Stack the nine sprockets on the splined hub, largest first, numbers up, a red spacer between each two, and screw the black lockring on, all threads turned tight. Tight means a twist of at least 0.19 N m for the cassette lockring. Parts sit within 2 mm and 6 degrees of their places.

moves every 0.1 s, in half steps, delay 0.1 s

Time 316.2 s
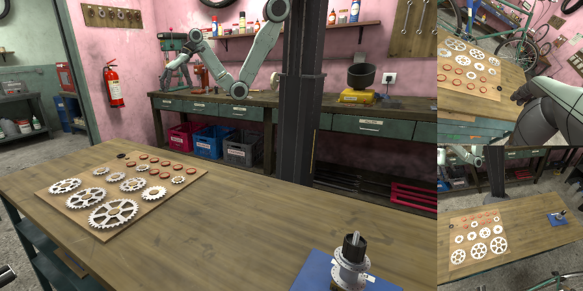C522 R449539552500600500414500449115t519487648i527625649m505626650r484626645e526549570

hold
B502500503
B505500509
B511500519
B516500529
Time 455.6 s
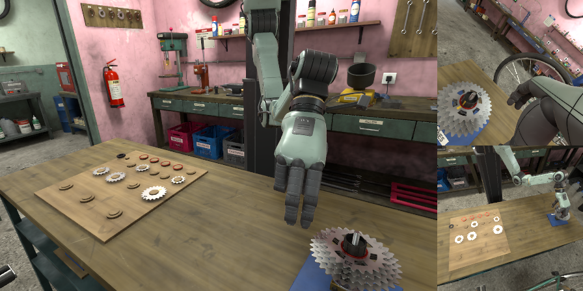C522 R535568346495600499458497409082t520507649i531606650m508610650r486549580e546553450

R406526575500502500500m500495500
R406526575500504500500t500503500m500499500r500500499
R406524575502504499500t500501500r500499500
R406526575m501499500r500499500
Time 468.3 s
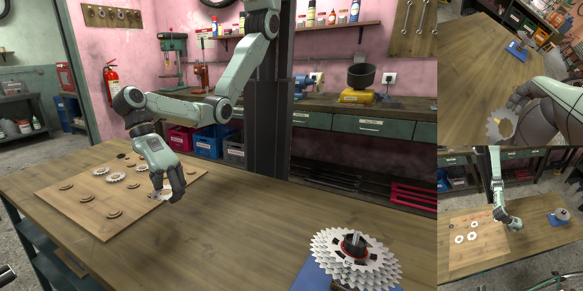C522 R462588392490599507571512431065t519514649i531597650m508598650r486552567e497550467

R569476423t502515498i499494499
R572476424497498499500
R575478426497496499500
R578476429
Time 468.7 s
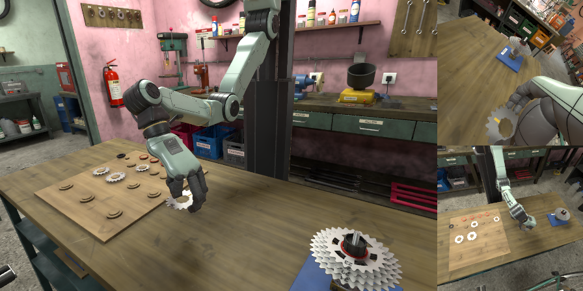C522 R477583374490599507573512432065t520514649i530598650m508598650r486552567e503546457

R579476431
R580476433499498498500
R583476438
R585476439498498501500
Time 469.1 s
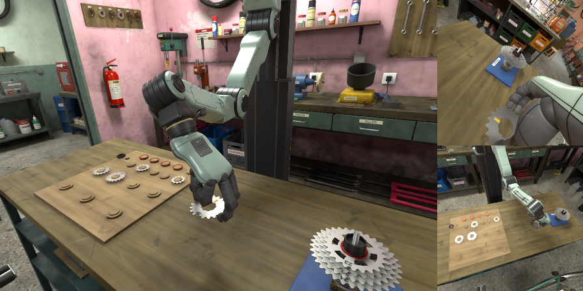C522 R495578359491599507574512434065t521514649i530598650m508598650r486552567e510540447

R587478443
R589476446499498498500
R591476449499498498500
R591476452
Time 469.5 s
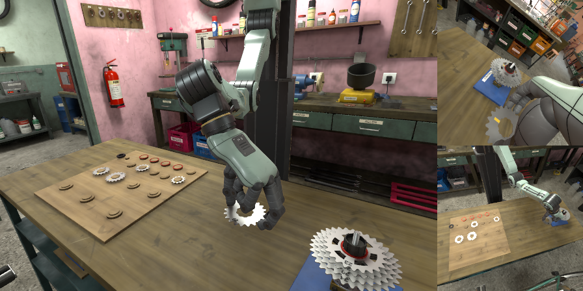C522 R515573346490599507575512435065t521514649i530598650m508598650r486552567e519534439

R594476453498498501500t500514499
R596478456499496498500
R595478459
R593480463
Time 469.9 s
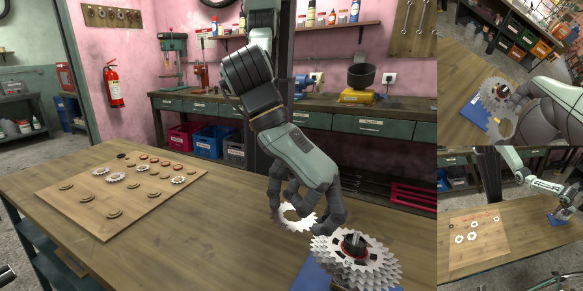C522 R536568336491599507576512436065t520514649i530597650m508598650r486552567e529526431

R593484465498498501500
R581494473
R562504481
R534514489
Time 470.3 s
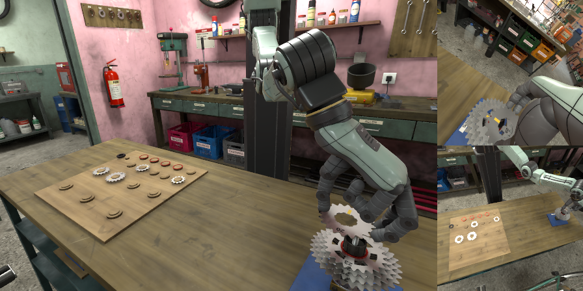C522 R553566330490599507577512437065t520514649i530597650m508598650r486552567e539518426

R512520496
R502514499
hold
hold
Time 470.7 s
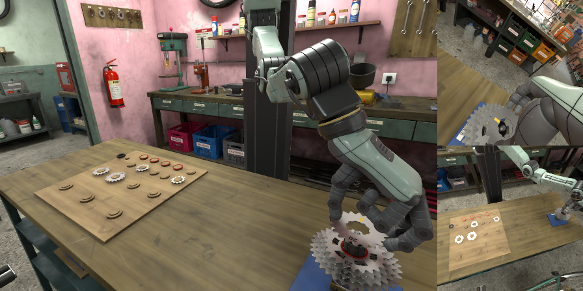C522 R558569328490599506577512437065t520514649i530597650m508598650r486552567e542517425

R500504500
R502510499501500504500
R503518498503500508500
R506524498504500509500
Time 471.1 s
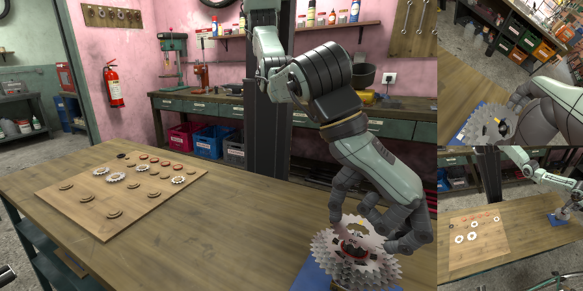C522 R558571328488599507576514437065t520514649i530597650m508598650r486552567e542517425

R504520499504500509500
R502514499503500508500
hold
R498502501t499515499
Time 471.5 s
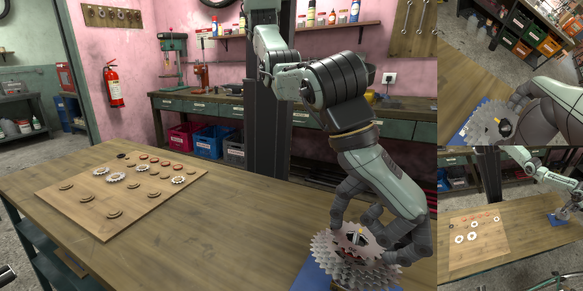C522 R559575328482598510575520437065t520514649i530597650m508598650r486552567e544513423

R497502502
R495502503
R497500502497500495500
R495500503493500493500
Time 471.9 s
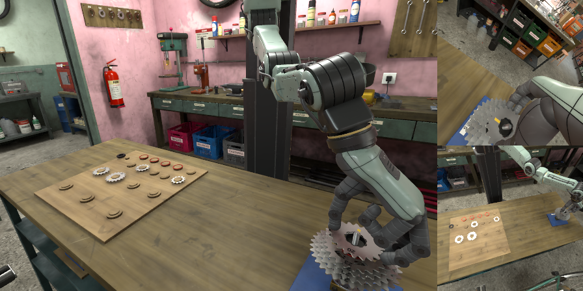C522 R558575328483598509575519437065t519514649i530597650m508598650r486552567e544514424

R495502503493500493500
R497502502494500492500
R498502501497498495500
R502504499499496498500
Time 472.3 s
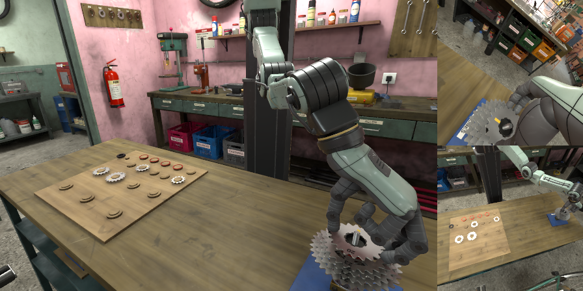C522 R558576328488599504576512436065t519514649i530598650m508598650r486552567e542521427

R502502499
R500498500500498500500
Rt501514499
hold
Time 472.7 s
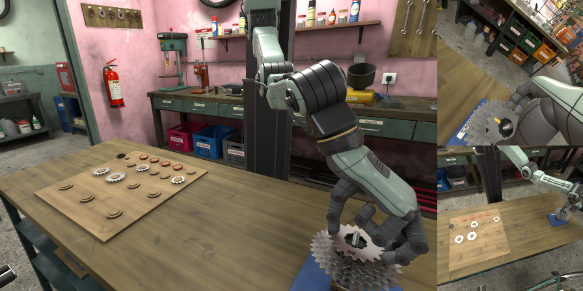C522 R558576328488599504578511438065t519514649i530598650m508598650r486552567e542521427

R500500500
R500504500
R500506500
R500506500
R500506500
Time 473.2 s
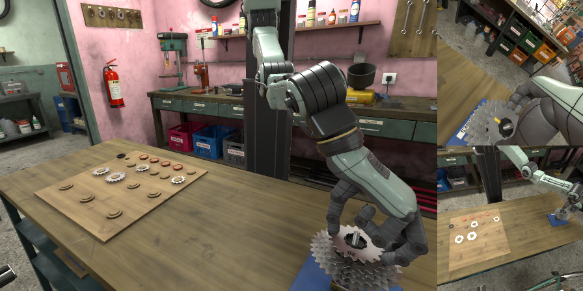C522 R558576328488599504578511438065t519514649i530598650m508598650r486552567e542521427

hold
hold
hold
Rt501507499i500497500m500496499
Rt500501500i500500501m500499500
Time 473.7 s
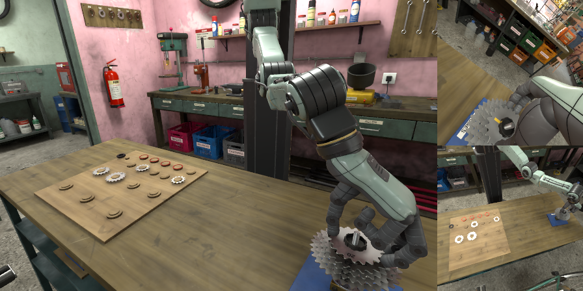C522 R558577328488599504578511438065t519514649i530598650m508598650r486552567e542521427

Rt500499500i500501500m500501500
hold
Rt500499500i500501499m500502500
Rt500496500i500504500m500504500r500498504
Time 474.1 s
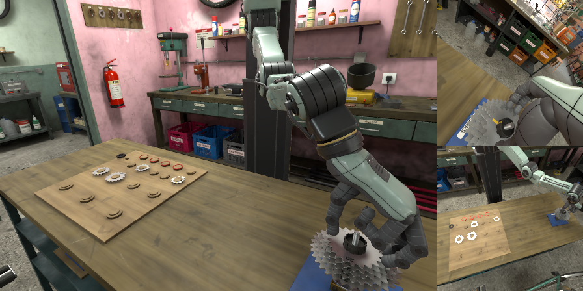C522 R558577328488599504578511438067t519513649i531598650m508599650r486552567e542521427

Rt500493500i500507500m500507500r500499506
Rt500493500i500507501m500507500r500499506
Ri500505500r500499506
Rr500498505
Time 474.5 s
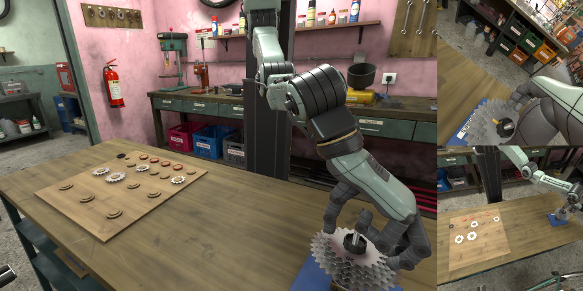C522 R558577328488599504578511438081t519506649i531606650m508606650r486551574e542521427

R500494500r500498505
R500486500
R500472500
R498460501
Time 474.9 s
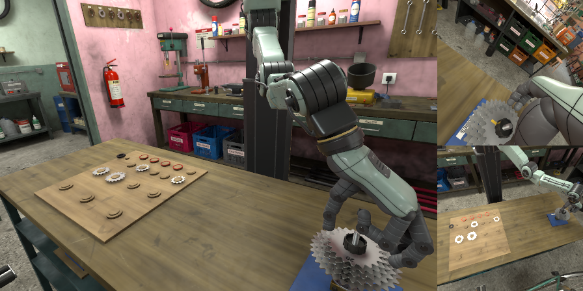C522 R558575328488599504578511438083t519505649i531607650m508607650r487548579e542521427

R500458500
R500466500
R500478500
hold
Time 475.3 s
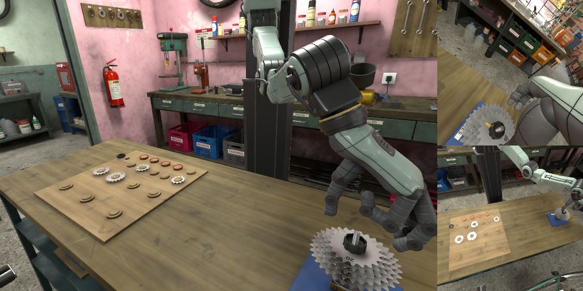C522 R558567328488599503578511438083t519505649i531607650m508607650r487548580e542519426

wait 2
Rt500499500i500501501m500499500
Rt500496500i497505501m499485496
Rt500489500i493511500m498460478
Rt500485499i493511499m499452456
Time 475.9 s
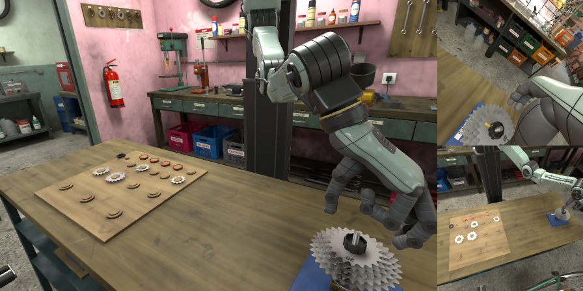C522 R558567328488599504578511438084t519505649i531608650m508606650r487548580e542519426

Rt500487498i492511498m501464452
Rm501486468
Rm501496487
Rm500499493
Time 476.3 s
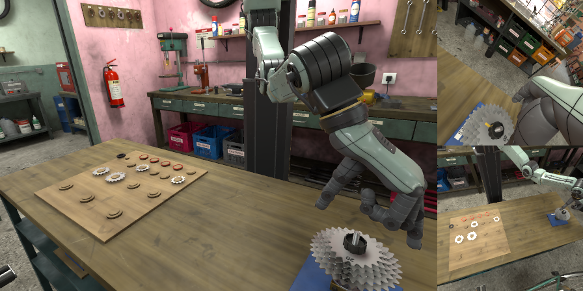C522 R558567328488599504578511438081t519488648i520624649m507553597r487548580e542519426

Rm500500495
hold
R496496505t500509501i500497501
R489488515t500512502i500494502
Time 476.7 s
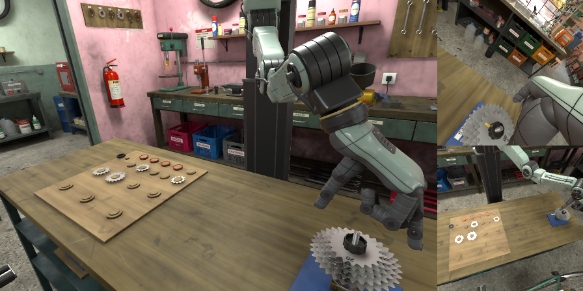C522 R558567328488599504578511438082t519487647i519625648m507552590r487548580e542519426

R477488530500504500500t500513501i500491501
R466498545502510499500t500511500i500490500
R460506554501512497500t500511500i500490500
R454510561501514497500t500509498i500491500
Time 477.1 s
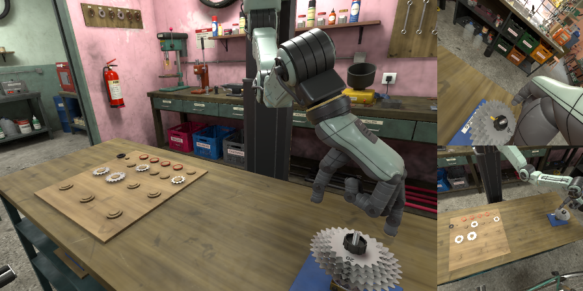C522 R554565333489599504576511436064t519501649i520616650m507552590r487548580e540528430

R450516568502518499500t500510492i500490499
R445518575502522499500t502511484i500489493
R437520582501524497500t502509484i501490488
R430524592501528497500i501492487
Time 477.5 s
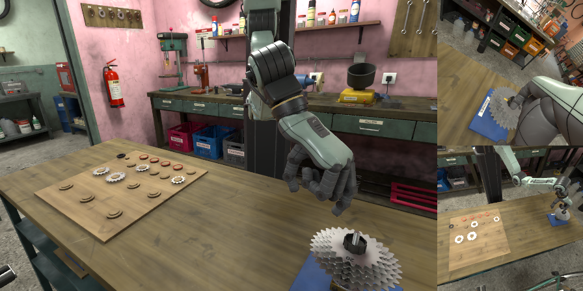C522 R544567347491599504568509427044t520515644i520602649m507552590r487548580e535544443

R426526597502528499500
R426526600502528499500t500501499i500499499
R426524597502530499500i501499496
R426526597500530500500
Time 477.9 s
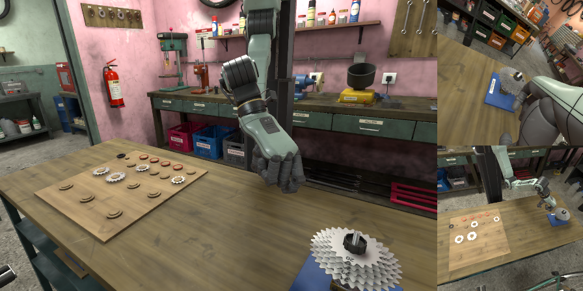C522 R527573370494600504549507413031t522522630i521592636m507552590r487548580e530560461

R426526597499528498500
R426526600501528497500i500500499
R426524600502528499500
R426524597500530500500
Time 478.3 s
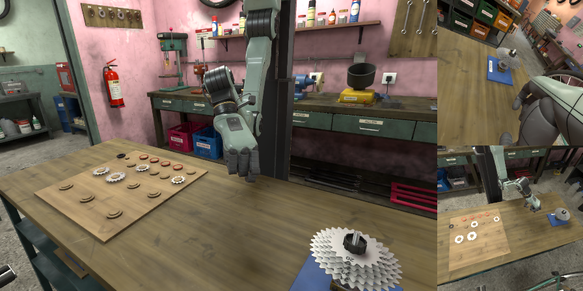C522 R511578391497600503529504404030t522522630i522591632m507552590r487548580e528570480

R426526597500530500500
R427526599500528500500
R426526597500528500500
R424526598500530500500
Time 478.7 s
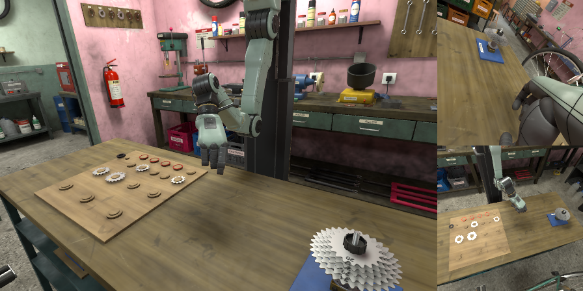C522 R497583410498600503510503401030t522522630i522591631m507552590r487548580e530576497

R424526598500530500500
R427524599500528500500
R427524599498528501500
R424524598498530501500
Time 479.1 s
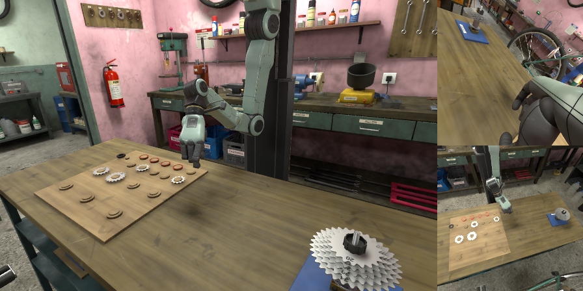C522 R479588434500600501485501401030t522522630i522591631m507552590r487548580e534578509

R424526598500530500500
R426526597501530502500
R431532594501528502500
R437538585499524503500
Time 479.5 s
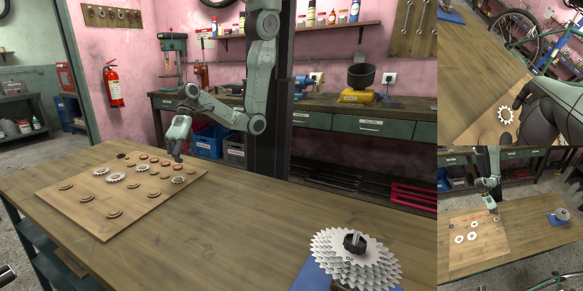C522 R463594456500600499464499407030t522522630i522591631m507552590r487548580e538579515

R458540558501518502500
R479538526501510502500
R493528507
hold
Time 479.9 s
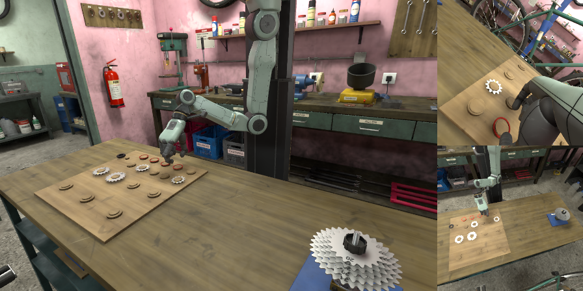C522 R453602469500600498452498412030t522522630i522591631m507552590r487548580e540579517

hold
hold
R498506501
R498514501
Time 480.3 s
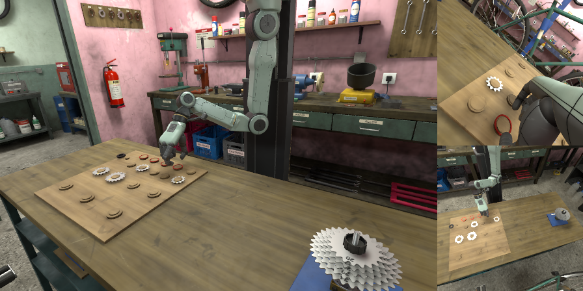C522 R453603469499600498452498413030t522522630i522591631m507552590r487548580e541579518

R500522500
R499526498
R500522500
R500514500
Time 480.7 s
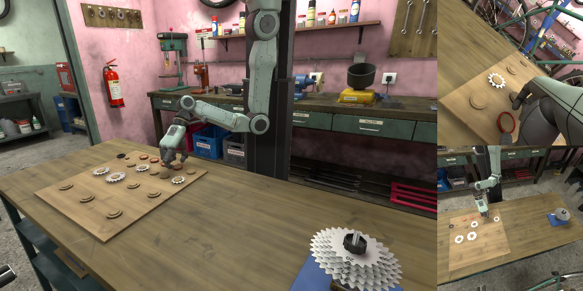C522 R453608469499600498452498413030t522522630i522591631m507552590r487548580e542579518

hold
R500502500
hold
hold
Rt500501498i500498499
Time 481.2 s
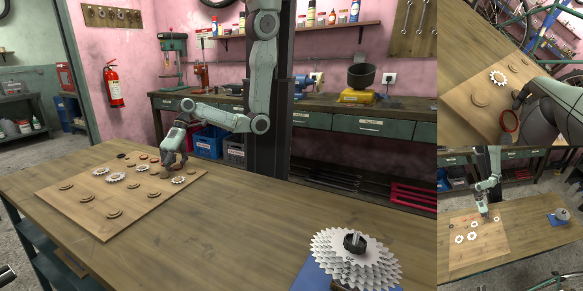C522 R453610469499600498452498413030t522522630i522591631m507552590r487548580e543579518

Rt501504498i501495499
hold
Rt501503500i501496500
Rt500503500i500495500
Rt500504500i500495500
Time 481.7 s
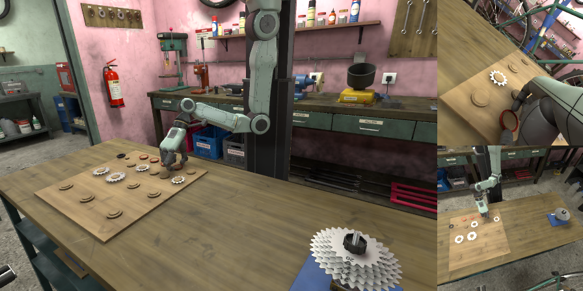C522 R453610469499600498452498413024t522526628i523586631m507552590r487548580e543579518

Ri501495500
Rt500499500i500499499
Rt500501499i500497498m500500498r500500498
Rt500502499m501500496r500500496
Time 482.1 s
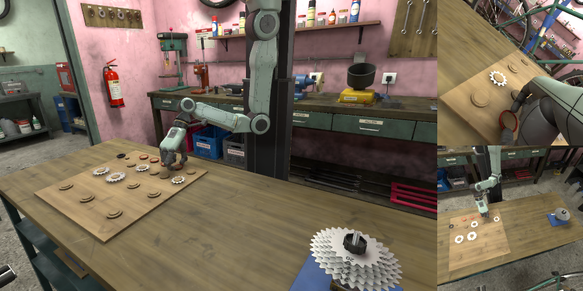C522 R453609469499600498452498413020t522528629i523582631m507552590r487548580e543579518

Rt500504499i500496499
Rm500500496r500500496
Rm500500496r500501497
Rt500502499
